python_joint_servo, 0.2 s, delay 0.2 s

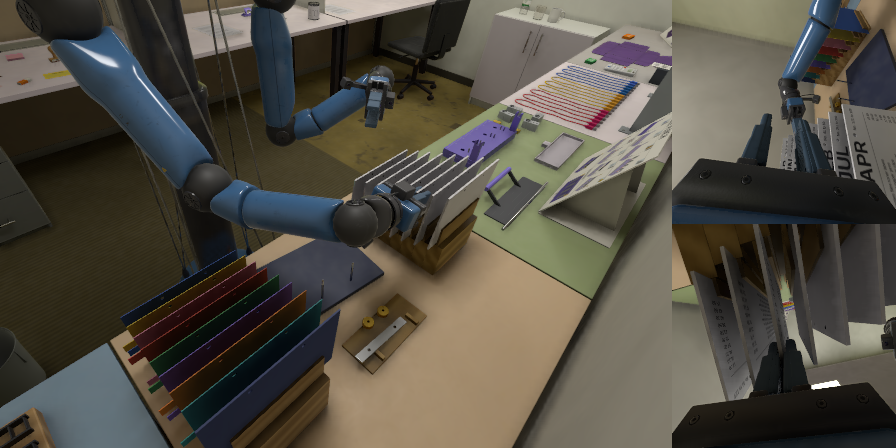R joints -20 34 71 70 -77 -67, 589 190 194, -3 96 -26, -100 -2 6, 8. L joints 54 -6 130 101 -106 35, 375 264 270, 58 -82 0, 0 0 -100, 32. Torso joints 675. Base. Camera 869 -364 656, -50 53 -68, 70 72 5
right.servo_j([-0.354, 0.593, 1.235, 1.225, -1.341, -1.167])
right.gripper.move(0.008)
left.servo_j([0.946, -0.102, 2.263, 1.763, -1.844, 0.618])
left.gripper.move(0.032)
torso.move(0.675)
base.move(0.000, 0.000, 0.000)

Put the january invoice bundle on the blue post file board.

right.servo_j([-0.350, 0.597, 1.256, 1.223, -1.353, -1.144])
right.gripper.move(0.000)
